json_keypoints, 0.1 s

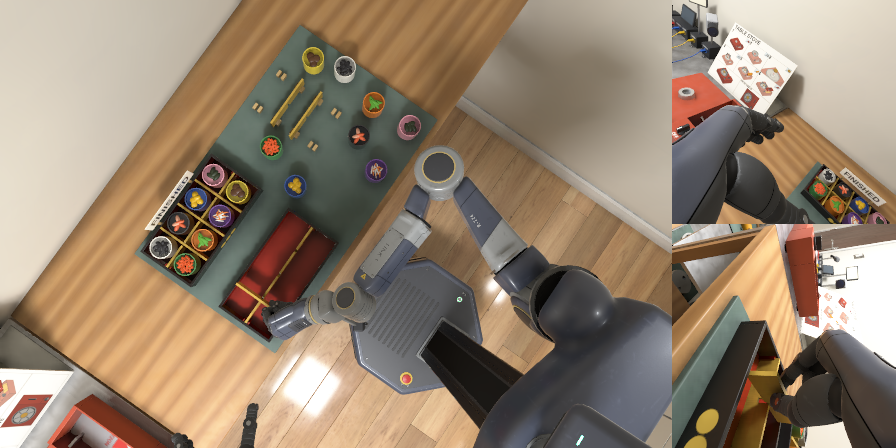R 480 124 69, 67 7 -74, 3 99 13, 0, tips 15 40 124, 16 56 125, 7 45 63, -10 43 56, -22 42 50. L 436 246 412, 66 -45 -60, -53 -84 4, 96, tips 15 12 123, 21 -106 124, 4 -106 125, -13 -107 122, -28 -104 102. Camera 450 -70 1060, 2 -5 -100, -82 -57 1
{"right": {"points": [399.3, 115.9, 157.9, 479.6, 114.5, 68.1, 480.2, 134.3, 70.6], "thumb": [14.7, 40.1, 124.4], "index": [16.1, 55.7, 124.9], "middle": [6.6, 45.4, 63.2], "ring": [-10.0, 42.8, 55.8], "little": [-22.0, 42.1, 50.4]}, "left": {"points": [356.0, 300.3, 483.5, 404.6, 197.4, 414.1, 466.6, 295.4, 409.2], "thumb": [15.0, 12.0, 123.1], "index": [21.1, -105.7, 124.2], "middle": [4.0, -106.2, 125.3], "ring": [-12.6, -106.9, 121.5], "little": [-28.2, -104.4, 102.2]}}

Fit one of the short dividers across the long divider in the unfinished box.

{"right": {"points": [397.2, 117.2, 150.5, 478.4, 114.7, 61.6, 479.2, 134.9, 64.1], "thumb": [15.7, 47.6, 122.1], "index": [17.0, 48.2, 122.8], "middle": [6.5, 45.4, 63.1], "ring": [-10.1, 43.1, 55.7], "little": [-21.6, 42.2, 50.3]}, "left": {"points": [355.9, 300.2, 483.5, 404.7, 197.4, 414.1, 466.5, 295.5, 409.2]}}
